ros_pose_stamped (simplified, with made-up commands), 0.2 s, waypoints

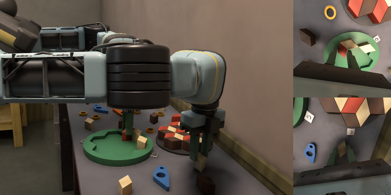R 600 -212 39, 1 0 -100, 97 25 0, 26. L 453 -22 44, 0 0 -100, -1 -100 0, 31. Base. Camera 245 -817 401, 30 91 -30, 95 -30 5
right_pose: {position: {x: 0.5997, y: -0.2123, z: 0.0387}, orientation: {x: 0.611, y: 0.792, z: 0.001, w: 0.003}}
right_gripper: {position: 0.0262}
left_pose: {position: {x: 0.4526, y: -0.0225, z: 0.0438}, orientation: {x: -1.000, y: 0.003, z: 0.000, w: 0.000}}
left_gripper: {position: 0.0311}
base: {forward: 0.0000, left: 0.0000, turn_left: 0.000}

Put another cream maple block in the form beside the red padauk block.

right_pose: {position: {x: 0.5961, y: -0.2087, z: 0.0627}, orientation: {x: 0.607, y: 0.795, z: 0.001, w: 0.003}}
right_gripper: {position: 0.0223}
left_pose: {position: {x: 0.4501, y: -0.0097, z: 0.0638}, orientation: {x: -1.000, y: 0.012, z: 0.000, w: 0.000}}
